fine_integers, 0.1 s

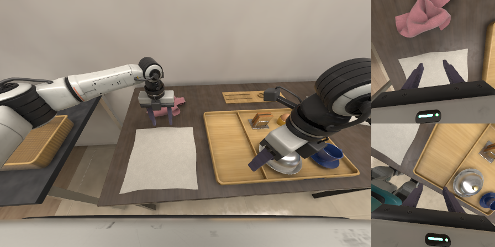R 289 -233 997, 0 -1 -100, 44 -90 1, 66. L 517 110 901, 0 0 -100, 4 -100 0, 66. Base. Head 0 52. Camera 145 0 1359, 62 0 -78, 0 -100 0
28947,-23324,99701,30488,7143,-61,6601,51661,10992,90134,-31383,-682,-9,6584,0,0,0,1,9016

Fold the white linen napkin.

28955,-18776,99326,30531,7145,-66,6601,51672,10993,89372,-31390,-681,-18,6584,-11,1,0,27,9007
